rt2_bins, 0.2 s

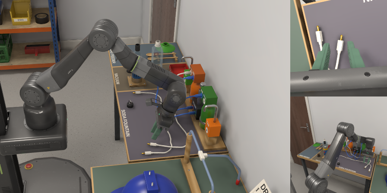R 548 -243 74, -36 4 -93, 10 99 0, 32. Base. Camera 269 -1474 1209, 15 79 -60, 99 -16 3

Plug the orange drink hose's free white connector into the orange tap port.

0 131 128 107 131 155 129 176 128 128 128
